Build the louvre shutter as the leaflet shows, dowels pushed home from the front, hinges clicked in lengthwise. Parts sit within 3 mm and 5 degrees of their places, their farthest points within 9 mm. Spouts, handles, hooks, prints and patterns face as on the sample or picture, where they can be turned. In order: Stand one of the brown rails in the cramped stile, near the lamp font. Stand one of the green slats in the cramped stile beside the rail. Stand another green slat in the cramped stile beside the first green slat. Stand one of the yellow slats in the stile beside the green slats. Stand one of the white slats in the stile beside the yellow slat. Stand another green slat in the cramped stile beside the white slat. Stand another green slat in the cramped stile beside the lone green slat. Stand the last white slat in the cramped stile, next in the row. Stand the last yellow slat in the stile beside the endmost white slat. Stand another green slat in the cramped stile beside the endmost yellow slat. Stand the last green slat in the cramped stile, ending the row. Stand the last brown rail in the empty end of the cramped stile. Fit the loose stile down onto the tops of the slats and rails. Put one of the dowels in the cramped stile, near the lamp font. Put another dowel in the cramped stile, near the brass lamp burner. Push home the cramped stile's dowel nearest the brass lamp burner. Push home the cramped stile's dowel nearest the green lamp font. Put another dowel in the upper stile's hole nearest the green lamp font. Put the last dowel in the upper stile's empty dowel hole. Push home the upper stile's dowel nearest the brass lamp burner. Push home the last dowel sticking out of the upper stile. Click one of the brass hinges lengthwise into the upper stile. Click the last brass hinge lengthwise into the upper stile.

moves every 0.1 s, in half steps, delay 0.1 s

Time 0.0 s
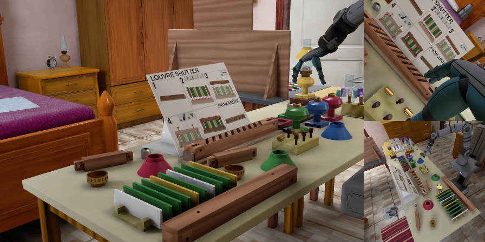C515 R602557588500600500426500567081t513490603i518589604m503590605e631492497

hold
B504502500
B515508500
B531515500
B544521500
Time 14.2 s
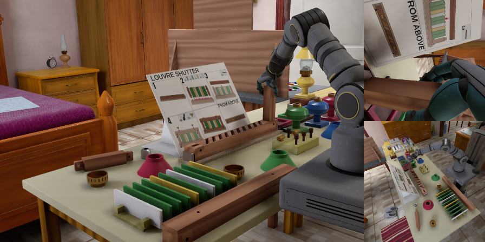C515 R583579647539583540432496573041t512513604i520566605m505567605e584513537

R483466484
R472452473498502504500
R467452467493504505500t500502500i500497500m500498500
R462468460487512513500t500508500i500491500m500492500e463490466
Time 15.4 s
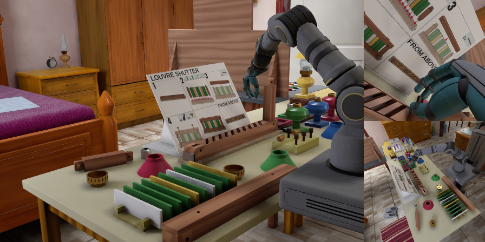C515 R563577628518598506454503589014t513526604i520552605m505552605e573511528

R441530442470530519500t501506499i500497499m500497499
R434530438468532517500t501510497i499496498m500495498
R430528431466532515500t500498502i500503501m500502501
R426528427467534511500t499495502e460516474
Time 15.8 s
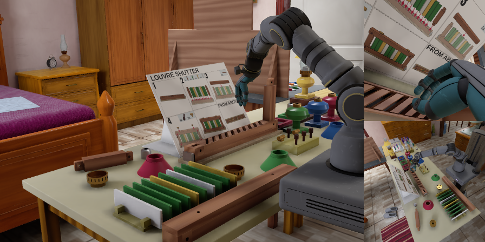C515 R552583617505599485470515594001t514534602i519547603m505548603e568513525

R425526421467534507500i501505502e457518470
R425528417470536503500
R426526411470538499500t500498500
R427528405472540495500
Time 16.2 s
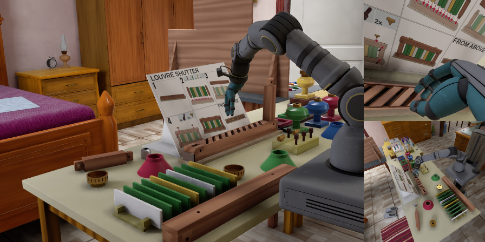C515 R538587603496594467489532594012t512527605i520552606m505552605e561515520

R427526399473540491500
R428526393477540488500
R430524387481540484500
R433522381488540481500e461522428
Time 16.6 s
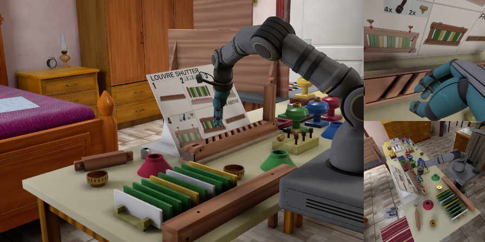C515 R525592585491589455513546588013t513526604i520552606m505552605e555518513

R437522378492540477500e463526422
R443520374498540474500e468528415
R450518371505538472500e474526409
R458514370513536473500e481526402
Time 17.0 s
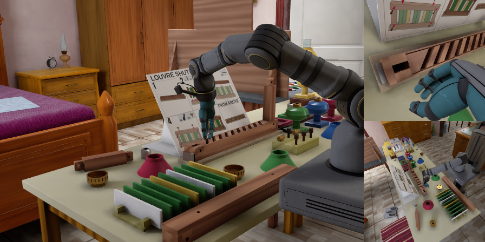C515 R514596564492588453539546580013t513526604i520552606m505552605e548522499

R464510368521534474500
R472508371526530476500
R476506371532528481500
R483500376538522485500
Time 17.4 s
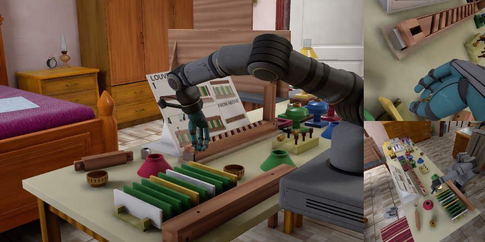C515 R508598541498594466561528574013t513526604i520552606m505552605e546526482

R489498380541520490500
R494498391541516494500
R497504405538512500500e534534411
R498516434528508501500e526534436
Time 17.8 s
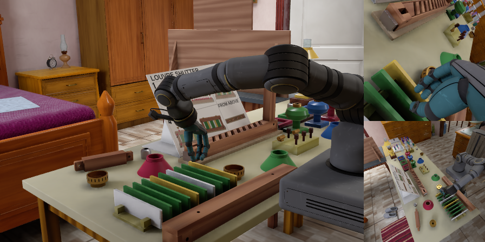C515 R506598521501599490570507571013t513526604i520552606m505552605e550530463

R500526462516504501500e514530461
R499524486506502501500
R500514496
hold
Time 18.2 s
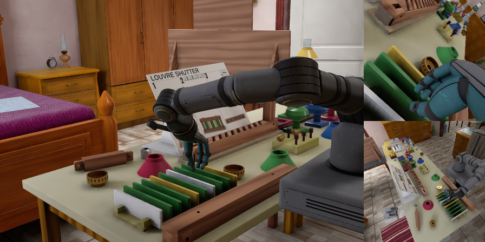C515 R506602515500600500572500569013t513526604i520552606m505552605e553535454

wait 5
R502498504
hold
hold
hold
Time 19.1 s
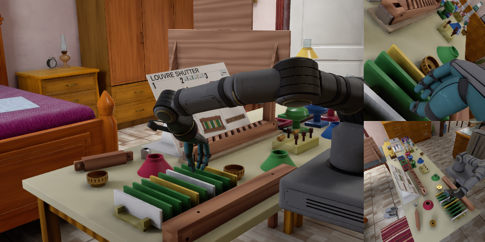C515 R506602515500600500572500570013t513526604i520552606m505552605e553536454

hold
R500508502
R498516502502500498500
R496524502504500496500
R494526499507500493500
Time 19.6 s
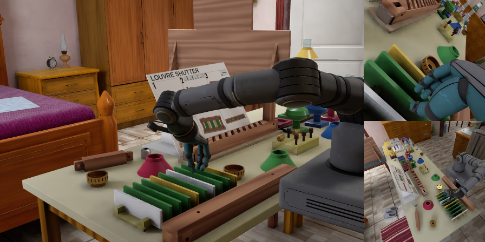C515 R506603515500600500572500569013t513526604i520552606m505552605e553536454

R494522497509500491500
R496516498509500491500
R498508498
hold
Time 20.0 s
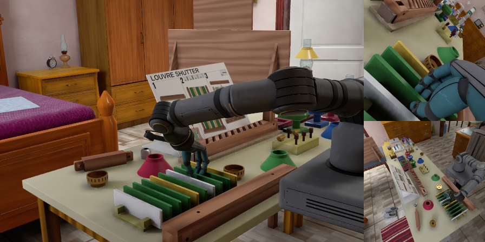C515 R505607515505600505572493569013t513526604i520552606m505552605e551541455

hold
R500500502500500500500t500503500i500496500m500497500
Rt500505500i500494500m500495500
Rm500495500
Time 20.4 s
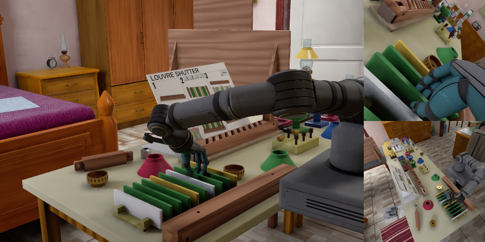C515 R505607514506600506572491569013t513527604i520552606m505552606e551542455

Rt500505500i500494500m500494500
Rt500501500m500494500
Rt500501499i499498499m500499499
Rt501506498i499497498m500498498
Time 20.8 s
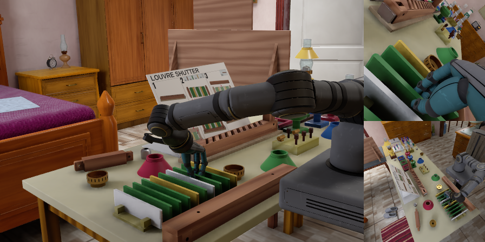C515 R505607515506600506572491569004t513530605i521547606m505547606e551542455

Rt501511496i498495497m500497497
Rt501512496m500495497
Ri499494498
hold
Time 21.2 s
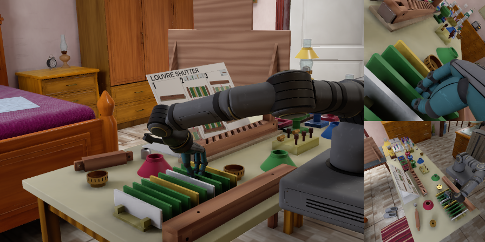C515 R505607514506600506572491569003t513531604i520546605m505546605e551542455

hold
R502476502
R502454502
R499430506498498504500
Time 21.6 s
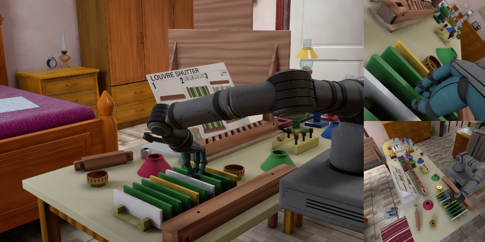C515 R505606514506600506572491569003t513531604i521546605m506546605e551542455

R499422514495496508500
R497426528488494517500
R496440542483492527500
R491458555479490534500
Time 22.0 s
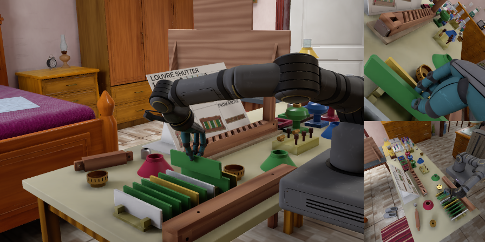C515 R504593517500600502570499571003t513531604i521546605m506546605e553534455

R484472565480490540500
R477480572484492543500e507456533
R477484578490494545500
R476482582496498548500
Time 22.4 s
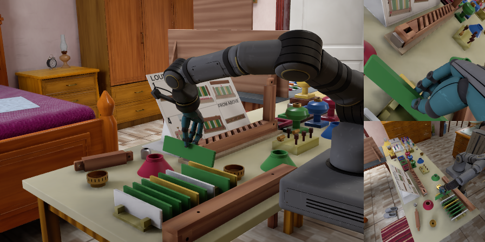C515 R500588527477597490564523574003t513531604i521546605m506546605e556524460

R480482586500500548500
R481478593506504547500
R487478597510506547500
R490474602514510545500
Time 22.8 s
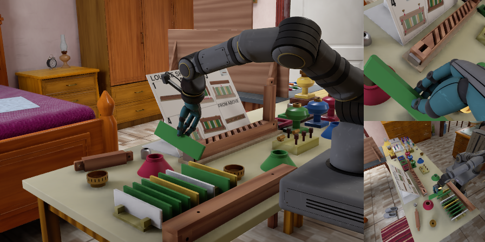C515 R496585542451587491555539574003t513531604i521546605m506546605e556518467

R498472604516512544500
R504468609520516540500
R512470612525518538500
R520468612527520535500
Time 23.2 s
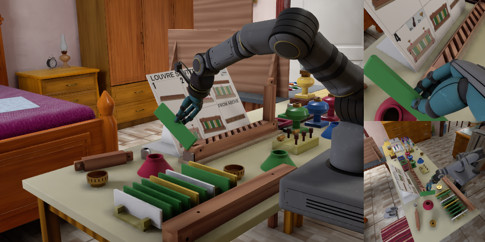C515 R495579561430572503550545574003t513531604i521546605m506546605e557513474

R530470613529522533500e498492540
R538470612529526529500e496494540
R546472611530528525500
R554474608530530521500
